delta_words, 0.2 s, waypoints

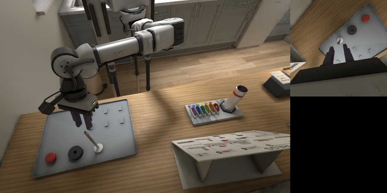R -218 431 221, -7 96 -28, -97 0 26, 29. Base. Camera 1533, -1 78 62, 100 1 0

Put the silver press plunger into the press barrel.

R left 1 down 24 near 7 tipaway 0
